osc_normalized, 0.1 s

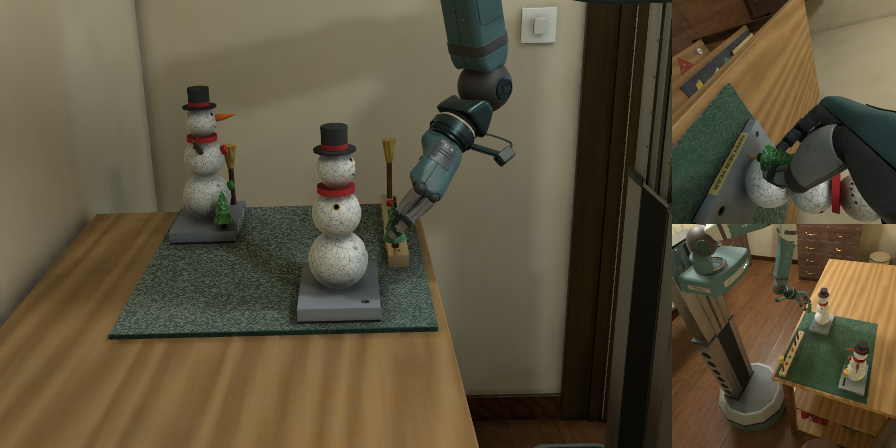R 405 264 113, 56 -13 -82, 22 97 0, 10, tips 15 28 124, 15 63 126, 6 44 63. Base. Camera 467 1360 517, 2 -94 -34, -100 -1 -3

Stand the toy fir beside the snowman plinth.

[0.097, 0.107, -0.020, -0.001, 0.001, 0.017, 1.00, 0.000, 0.000, 0.000, 0.000, 0.000, 0.000, 0.000, 0.000, 0.000, 0.000, 0.000, 0.000]
